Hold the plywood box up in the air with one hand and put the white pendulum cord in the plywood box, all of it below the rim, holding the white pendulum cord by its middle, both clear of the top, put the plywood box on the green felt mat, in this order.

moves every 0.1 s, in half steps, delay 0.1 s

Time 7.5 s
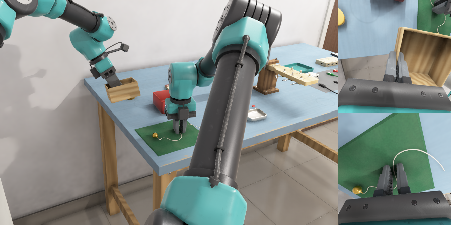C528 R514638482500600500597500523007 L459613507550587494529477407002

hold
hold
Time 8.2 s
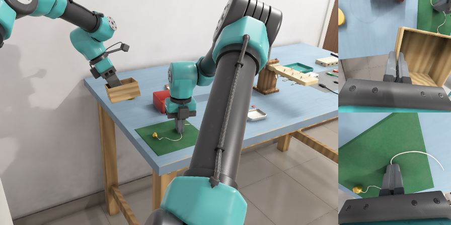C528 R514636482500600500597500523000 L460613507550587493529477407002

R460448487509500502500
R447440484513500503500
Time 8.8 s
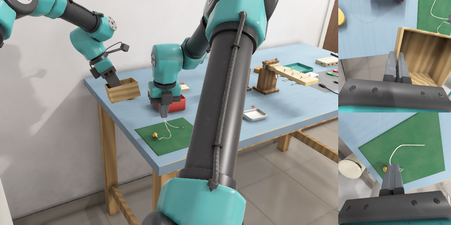C528 R497617477497599514597500523000 L460613507550587493529476407002

R467446489518498506500
R483454496518500506500
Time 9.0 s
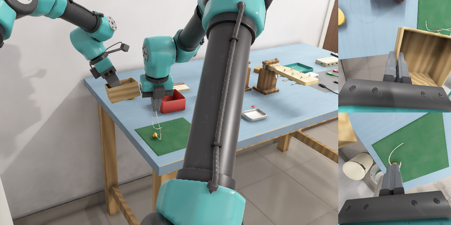C528 R492611475495598521597500523000 L460613507550587493529477407002

R493458497517500504500
R498460499517498504500
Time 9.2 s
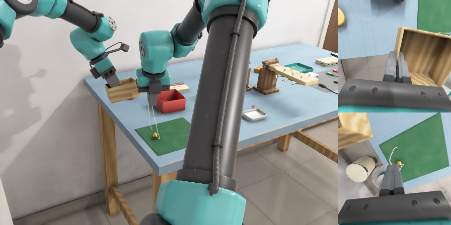C528 R490606475493596528597500523000 L460613507550587493529477407002

R498458500518498506500
R494454501518500506500
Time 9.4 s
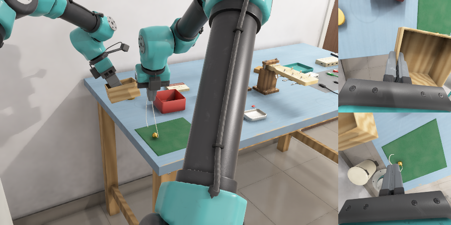C528 R490602475491594534597500524000 L460613507550587493529477407002

R488440503517500504500
R484426504517498504500
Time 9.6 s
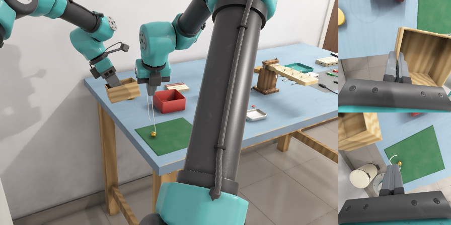C528 R489596475490591540597501524000 L460613507550587493529477407002

R488410503517500504500
R496404501517500504500 L502500500
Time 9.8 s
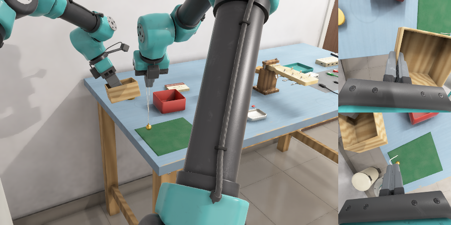C528 R488589475488589545597500524000 L460613507550587493529477407002

R500398500518498506500 L506500492
R502406500517500504500 L514500480
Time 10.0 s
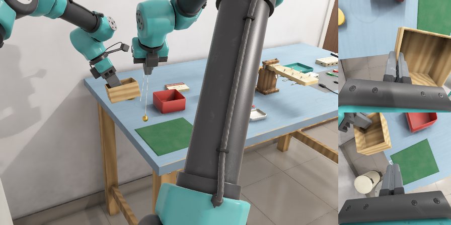C528 R487576475487584552597500525000 L460613507550587493529477407002

R500418498515500503500 L527500465
R500436500511500504500 L540502450
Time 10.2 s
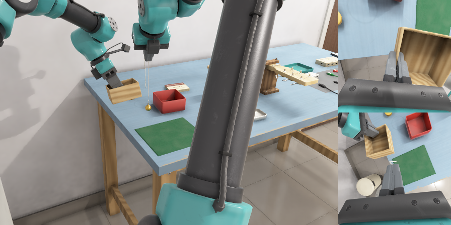C528 R488568475486582556597500525000 L461613505550587494529477407002

R502462501507500503500 L549504439
R500480500 L552502432
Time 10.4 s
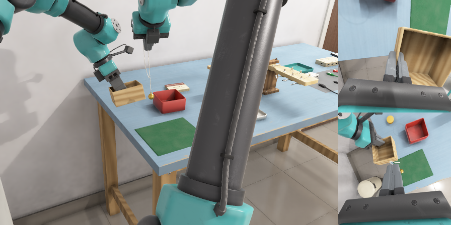C528 R488561475485579559597500525000 L465613500550587494529477407002

L550502435
R500498500 L544502444
